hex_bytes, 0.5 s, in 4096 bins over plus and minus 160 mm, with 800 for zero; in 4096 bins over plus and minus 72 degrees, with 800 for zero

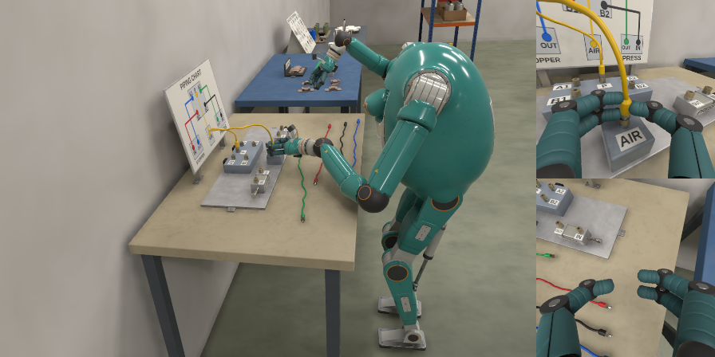R 153 583 1894, -58 81 -7, -13 -1 99, 28, tips 0 -23 130, 12 22 131, -12 22 131. L -44 675 1516, -78 15 60, 61 -2 79, 6, tips 0 12 128, 12 -10 131, -12 -12 130. Base. Camera 1604, -4 48 88, 100 8 0

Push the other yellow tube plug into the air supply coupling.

800800800800800800C6C8008008008008008008008008008D27FB7C780781D804FFF800800800800800800800800800800800800
